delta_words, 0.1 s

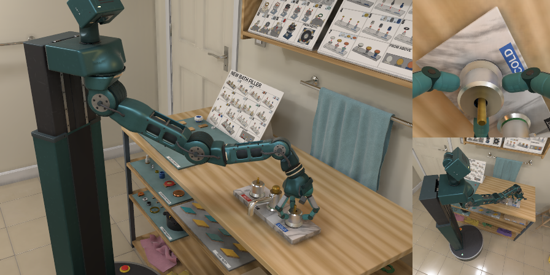R 305 845 1198, 0 100 0, -85 0 52, 52, tips 0 -35 139, 29 17 139, -29 17 138. Base. Camera 899, 1 42 91, 100 -1 0

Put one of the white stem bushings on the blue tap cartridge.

R up 4 open 1t500500500i500500500m499500501 B500500500
